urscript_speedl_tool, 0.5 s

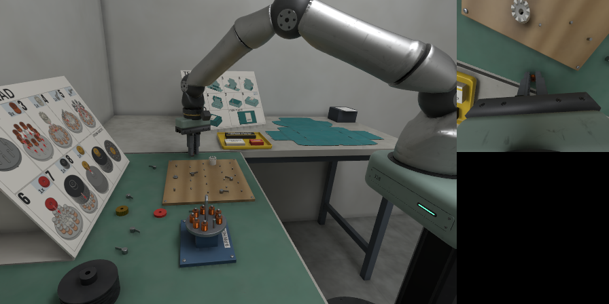R -109 313 828, 0 100 0, -78 0 -63, 11. Base. Camera 1133, 1 35 94, 100 -4 0

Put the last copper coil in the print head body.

speedl(in_tool([0.060, 0.028, -0.058, 0.00, 0.00, 0.00]), a=5)
rq_move(236)
set_base([0.000, -0.001, 0.000])
